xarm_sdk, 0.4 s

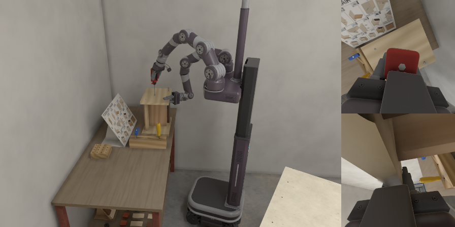R 472 -6 1047, 65 76 0, 0 0 -100, 22. L 568 -49 1211, 39 -14 -91, -36 -93 -1, 46. Base. Camera -223 1785 1908, 30 -84 -45, -94 -34 0
right.set_servo_cartesian([472.2, -6.2, 1046.5, -90.1, -0.1, -40.6])
right.set_gripper_position(202)
left.set_servo_cartesian([568.1, -48.9, 1211.4, -179.2, -24.2, -21.4])
left.set_gripper_position(414)
base.move(0.0, 0.0, 0.0)

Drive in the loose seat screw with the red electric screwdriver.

right.set_servo_cartesian([471.4, -6.3, 1048.6, -90.5, -0.7, -40.7])
right.set_gripper_position(2)
left.set_servo_cartesian([567.4, -49.0, 1205.4, -178.9, -24.2, -23.0])
left.set_gripper_position(324)
base.move(0.0, 0.2, 0.0)
